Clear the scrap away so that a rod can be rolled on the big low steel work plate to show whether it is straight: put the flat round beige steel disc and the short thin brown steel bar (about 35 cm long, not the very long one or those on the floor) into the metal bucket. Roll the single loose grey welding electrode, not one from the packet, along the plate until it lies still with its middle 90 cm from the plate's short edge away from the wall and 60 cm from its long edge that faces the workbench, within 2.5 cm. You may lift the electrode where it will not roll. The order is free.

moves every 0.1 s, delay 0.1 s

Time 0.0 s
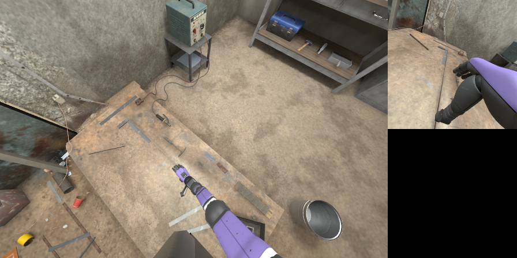C569 R471761260466594505445476580093t515490622i521603619m504605623r487605619l472601598e525643219

hold
Rm500499500
Ri498500500m500485501r500493502l500498501
Ri496500500m500461494r500464501l501481507
Ri495500500m501443477r501442485l504457503
Rm502450466r503440464l509440482
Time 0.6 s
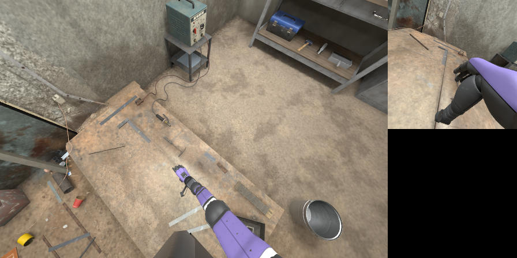C569 R471761260466594505445476580085t515490622i518603619m504576621r487581623l472589604e525643219

Rm502472471r504463462l509453467
Rr503485473
Rm501497494r501498490l502495488
Rt500501500i500499500m500499498r500499495l502498494
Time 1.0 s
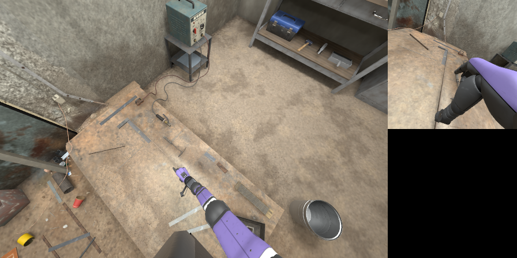C569 R471761260466594505445476580065t515490622i516603619m506537588r491532582l481534575e525643219

R501502497502497497500t500509500i499492502r500499497
R504504492505493491500t500506501i500495501m500500499r500499497
R508504488508490486500t500521502i500481504m500498496r500499496l501499497
R513501485509488483500t500504500i500498501m500499500r500500499l501500500
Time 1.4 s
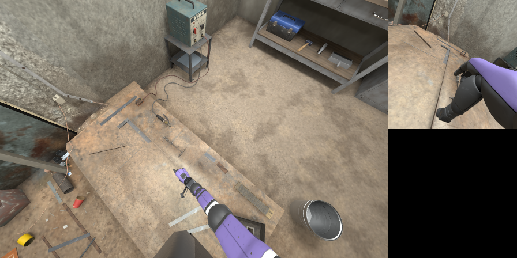C569 R473763258474596508438477575055t515497623i516597620m506536587r491531578l482532571e527644215

R515495487511487482500i500502500m500500501l500501501
R518487488511487482500t500495498i500504499
R522480488511488482500
R525471489510489482500
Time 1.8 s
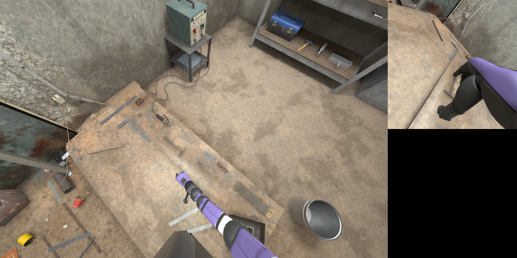C569 R481759252499598520420487558049t515501622i516594621m506536587r491531578l481532571e541645201

R525464490509491484500l501500500
R522466492507493488500
R516473494504495492500
R507485498502498496500
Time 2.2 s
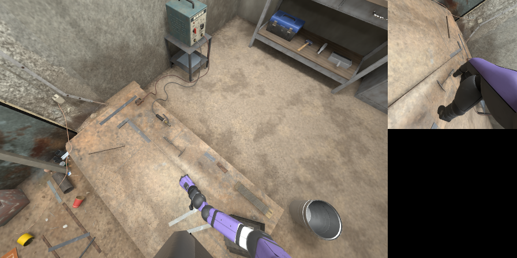C569 R492745248516593532412499547049t515501622i516593621m506536587r491531578l482532570e561642194

hold
hold
hold
hold
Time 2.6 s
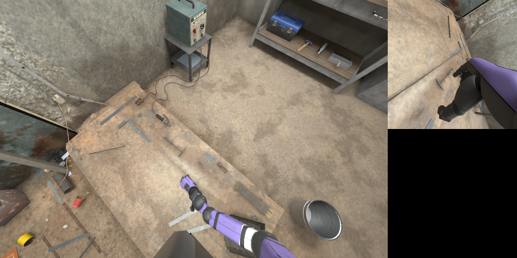C569 R493743248518593533411501546049t515501622i516593621m506536587r491531578l482532570e565641194

R500502500
R500507500e500507500
R500512500e501513500
R500517500e501518500
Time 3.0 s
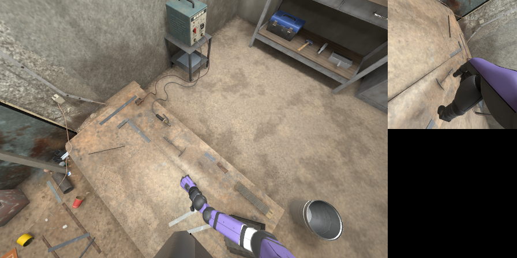C569 R493743248518593533411501546049t515501622i516593621m506536587r491531578l482532570e565640194

R500521500e499520501
R500525500e497522501
R500524500e498522501
R500523500e499522501
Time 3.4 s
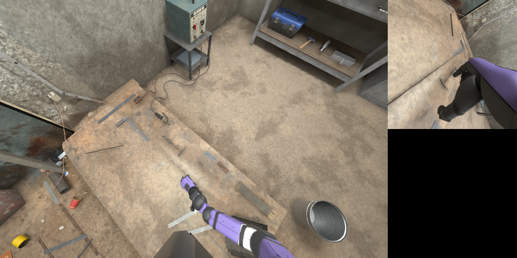C569 R493744248518593533411501546049t515501622i516593621m506536587r491531578l482532570e565640194

R500521500e500521500
R499521500e500521500
R500521500e500521500
R500520500e501521500
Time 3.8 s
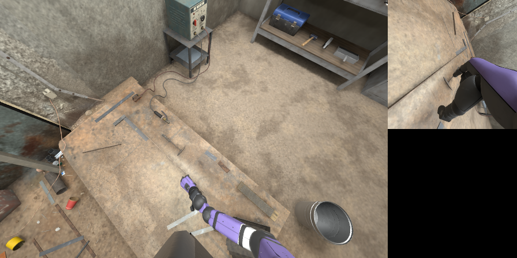C569 R493745248518593533411501546049t515501622i516593621m506536587r491531578l482532570e564640194

R500520500e501521500
R500521500e500521500
R500522500e499521500
R500520500e500521500
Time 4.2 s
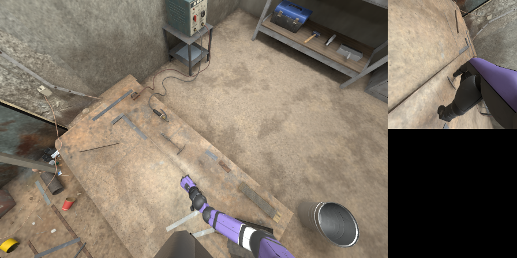C569 R493745248518593533411501546049t515501622i516593621m506536587r491531578l482532570e564640194

R500519500e501521500
R500521500e500521500
R500522500e499521500
R500521500e499521500
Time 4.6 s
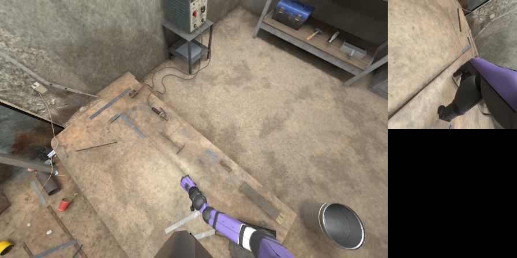C569 R493745248518593533411501546049t515501622i516593621m506536587r491531578l482532570e564640194

R500520500e500520500
R500519500e501520500
R500520500e501521500
R500519500e502521500
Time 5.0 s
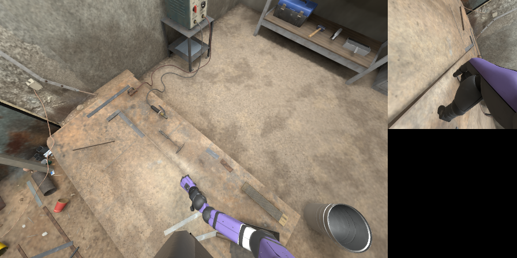C569 R493744248518593533411501546049t515501622i516593621m506536587r491531578l482532570e564640194

R500515500e504520499
R500510500e503514499
R500505500e501507500
R500502500
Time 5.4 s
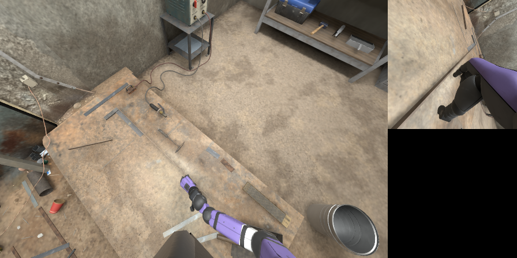C569 R493743248518593533411501546049t515501622i516593621m506536587r491531578l482532570e565641194

hold
hold
hold
hold
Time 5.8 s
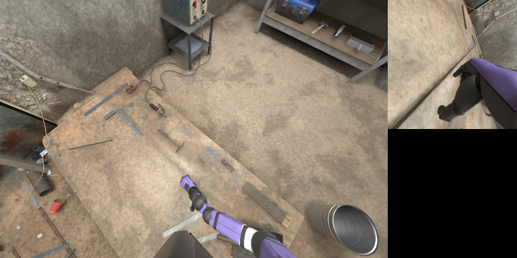C569 R493743248518593533411501546049t515501622i516593621m506536587r491531578l482532570e566641194

B503500501
B506500503
B510500505
B513500507
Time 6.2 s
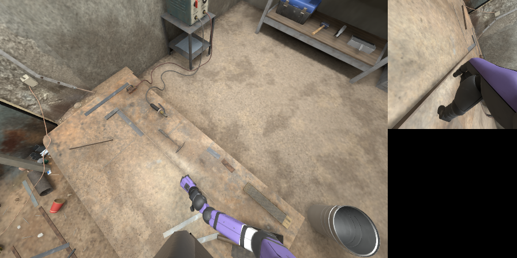C569 R493743248518593533411501546049t515501622i516593621m506536587r491531578l482532570e566641194

B516500509
B519500510
B523499511
B526499513
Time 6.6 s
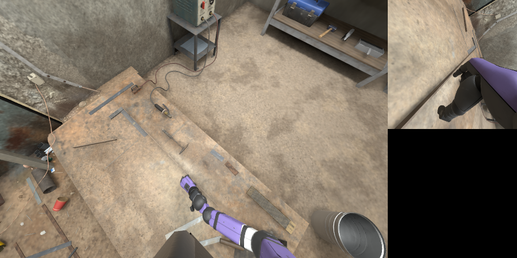C569 R493743248518593533411501546049t515501622i516593621m506536587r491531578l482532570e566641193

B529499515
B532498516
B535498517
B539497519
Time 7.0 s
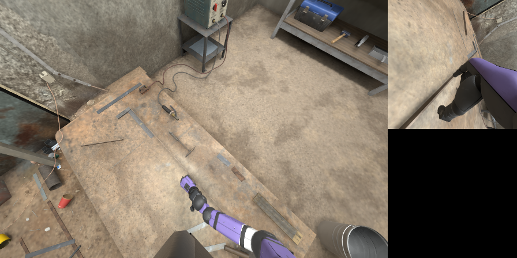C569 R493743248518593533411501546049t515501622i516593621m506536587r491531578l482532570e567641193

B542496520
B544496522
B547495523
B550493524
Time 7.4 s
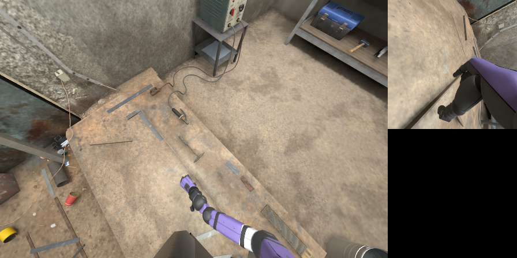C569 R493743248518593533411501546049t515501622i516593621m506536587r491531578l482532570e567641192

R500500501 B553491525
B555490526
B557489528
B560488529
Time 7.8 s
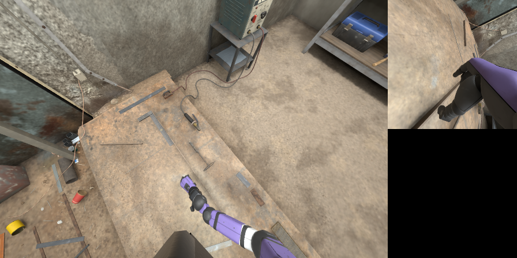C569 R493743248518593533411501546049t515501622i516593621m506536587r491531578l482532570e567641191

B562486529
B563483530
B565481531
B566480532
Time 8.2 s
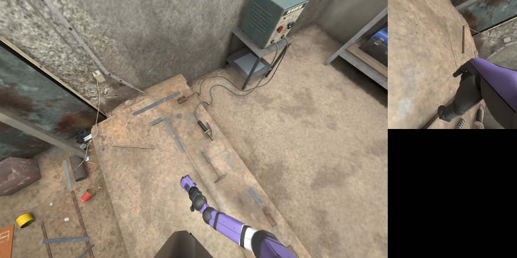C569 R493743248518593533411501546049t515501622i516593621m506536587r491531578l482532570e567641191

B567478532
B568475533
B569473533
B569471533
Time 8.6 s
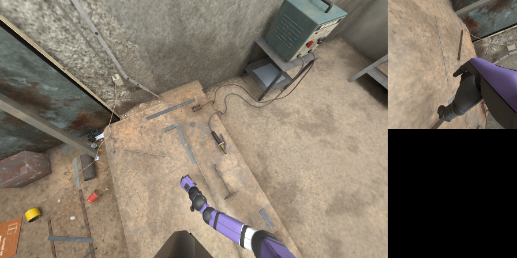C569 R493743248518593533411501546049t515501622i516593621m506536587r491531578l482532570e567641190

B569469534
B568467534
B568465534
B567463534
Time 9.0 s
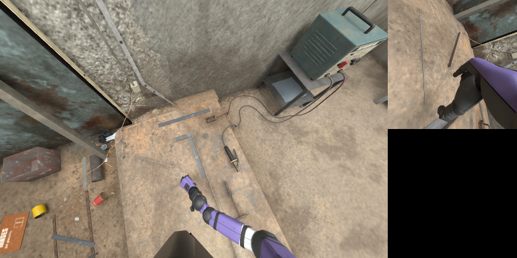C569 R493743248518593533411501546049t515501622i516593621m506536587r491531578l482532570e567641190

B566462535
B565460534
B563458534
B561458534
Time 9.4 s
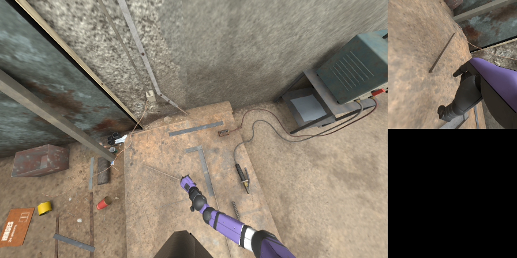C569 R493743248518593533411501546049t515501622i516593621m506536587r491531578l482532570e566641190

B559457533
B557456533
B555456532
B553455532
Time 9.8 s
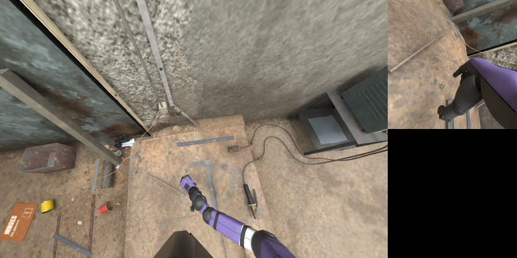C569 R493743248518593533411501546049t515501622i516593621m506536587r491531578l482532570e566641190

B550455531
B547455530
B545456529
B543457529
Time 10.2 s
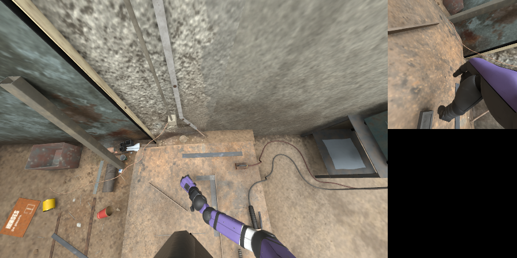C569 R493743248518593533411501546049t515501622i516593621m506536587r491531578l482532570e565641190

B539457528
B536458526
B535460525
B532461524
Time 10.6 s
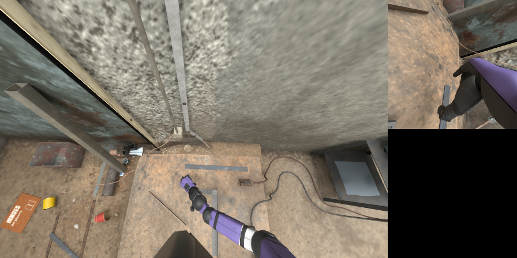C569 R494743248518593533411501546049t515501622i516593621m506536587r491531578l482532570e565641191

B529463523
B527465522
B524467521
B522469519
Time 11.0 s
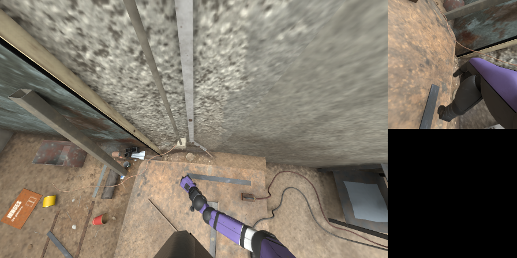C569 R493743248518593533411501546049t515501622i516593621m506536587r491531578l482532570e565641192

B520471517
B518473516
B515476515
B513478513
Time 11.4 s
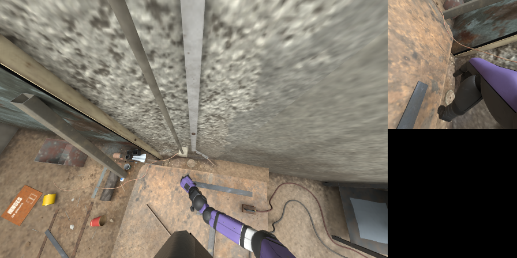C569 R493743248518593533411501546049t515501622i516593621m506536587r491531578l482532570e565641192

B512481512
B510483510
B508486508
B507489507
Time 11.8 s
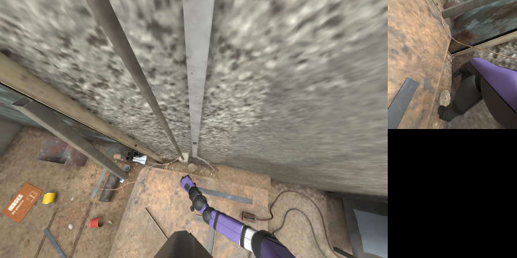C569 R493743248518593533411501546049t515501622i516593621m506536587r491531578l482532570e565641193

B505492505
B503494503
hold
hold
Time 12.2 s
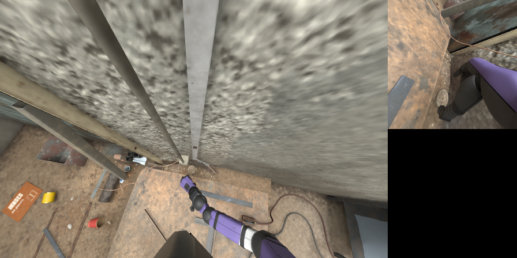C569 R493743248518593533411501546049t515501622i516593621m506536587r491531578l482532570e565641194

hold
hold
hold
hold
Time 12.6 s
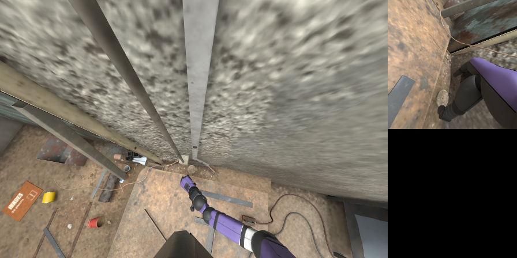C569 R493743248518593533411501546049t515501622i516593621m506536587r491531578l482532570e566641194

hold
hold
hold
hold
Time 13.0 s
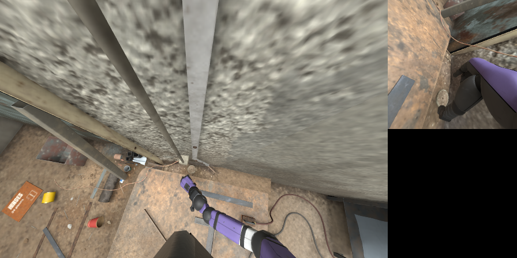C569 R493743248518593533411501546049t515501622i516593621m506536587r491531578l482532570e566641194

hold
hold
hold
hold
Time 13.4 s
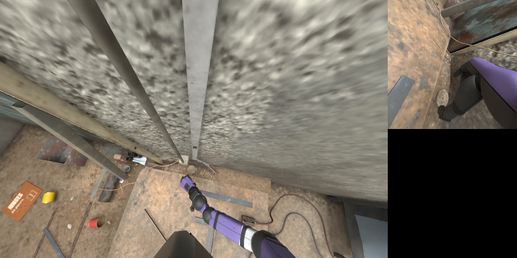C569 R493743248518593533411501546049t515501622i516593621m506536587r491531578l482532570e566641194

hold
hold
R500501502
R501507511503500498500
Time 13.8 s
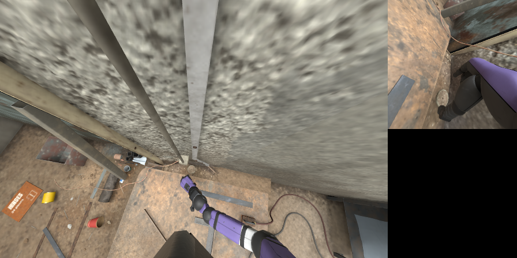C569 R493743248518593533411501546049t515501622i516593621m506536587r491531578l482532570e565641194

R503514521506500497500
R504519531508500496500
R508522536509500495500
R508524532507500495500
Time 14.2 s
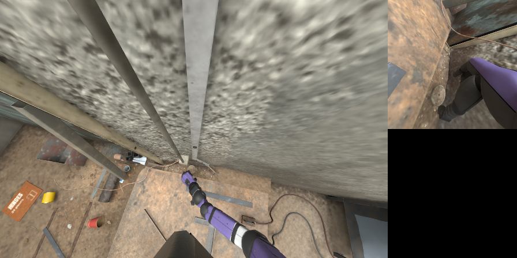C569 R495749259523588541411501546049t515501622i516593621m506536587r491531578l482532570e557643194

R507525523505500496500
R505524514503500497500
R503521506
R501513502
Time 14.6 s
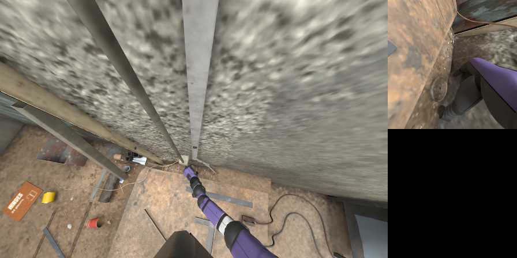C569 R498760268527584547411503546049t515501622i516593621m506536587r491531578l482532570e542645201

hold
hold
hold
hold
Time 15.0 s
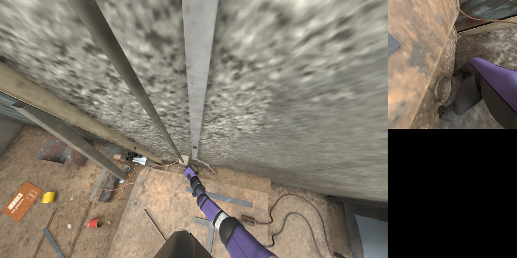C569 R498762268527584547411503546049t515501622i516593621m506536587r491531578l482532570e538645204

R500500500
hold
hold
hold
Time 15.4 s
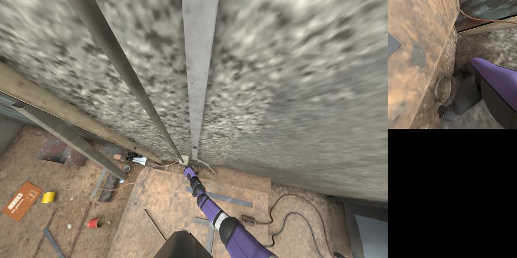C569 R498762268527584547411503546049t515501622i516593621m506536587r491531578l482532570e538645204

hold
hold
hold
hold
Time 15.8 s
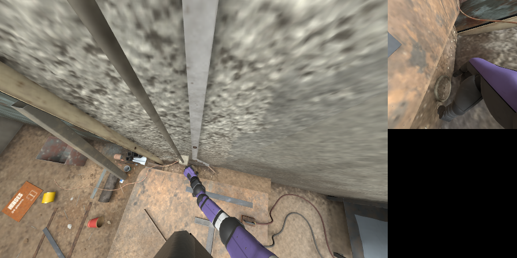C569 R498762268527584547411503546049t515501622i516593621m506536587r491531578l482532570e538645204

hold
hold
hold
hold
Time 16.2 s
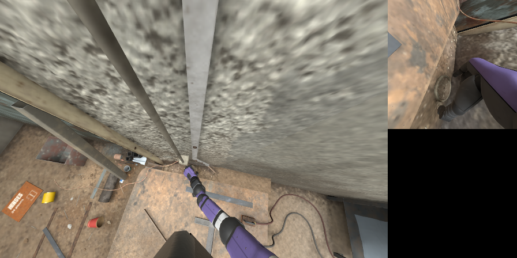C569 R498762268527584547411503546049t515501622i516593621m506536587r491531578l482532570e538645204

hold
hold
hold
hold
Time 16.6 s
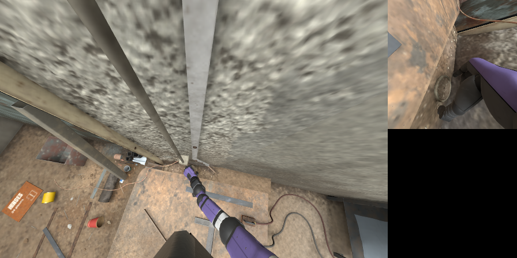C569 R498762268527584547411503546049t515501622i516593621m506536587r491531578l482532570e538645204

hold
hold
hold
hold
